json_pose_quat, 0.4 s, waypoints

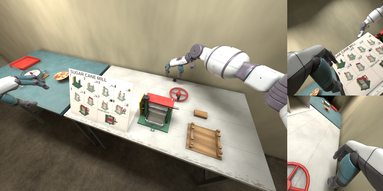R 901 -236 107, 14 -5 -99, 48 87 3, 70, tips 21 13 153, 34 103 155, 9 103 155. L 539 500 263, 45 -28 -85, -72 45 -53, 71, tips 21 -12 153, 34 -104 155, 9 -104 154. Base. Head 0 48. Camera 175 0 658, 67 0 -74, 0 -100 0
{"right": {"position": [0.901, -0.236, 0.107], "rotation": [0.075, 0.251, 0.965, -0.004], "gripper": 0.070, "thumb": [0.021, 0.013, 0.153], "index": [0.034, 0.103, 0.155], "middle": [0.009, 0.103, 0.155]}, "left": {"position": [0.539, 0.500, 0.263], "rotation": [0.132, -0.464, 0.842, -0.242], "gripper": 0.071, "thumb": [0.021, -0.012, 0.153], "index": [0.034, -0.104, 0.155], "middle": [0.009, -0.104, 0.154]}, "base": [0.000, 0.000, 0.000], "head": [0.000, 0.835]}

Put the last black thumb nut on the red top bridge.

{"right": {"position": [0.931, -0.270, 0.084], "rotation": [0.119, 0.171, 0.978, -0.010], "thumb": [0.021, 0.012, 0.154]}, "left": {"rotation": [0.132, -0.464, 0.842, -0.243]}}
